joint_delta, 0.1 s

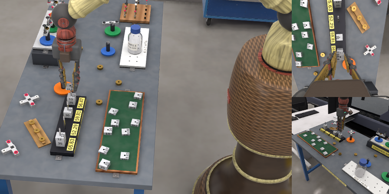R joints -5 52 13 62 0 53 -83, 786 60 112, 0 0 -100, 100 -4 0, 27. Torso joints 212. Camera 528 1379 1231, -1 -75 -66, -100 -3 4

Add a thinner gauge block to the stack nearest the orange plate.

R500502502501500495500492
